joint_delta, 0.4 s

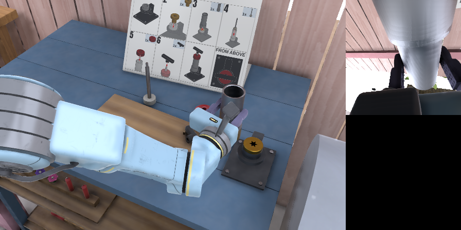R joints 45 68 29 84 96 64 -4, 760 -201 993, 93 37 5, -37 93 0, 48. Torso joints 584. Camera 385 -581 1483, 34 63 -69, 87 -48 -1

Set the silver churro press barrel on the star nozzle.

R482534480392456485592491
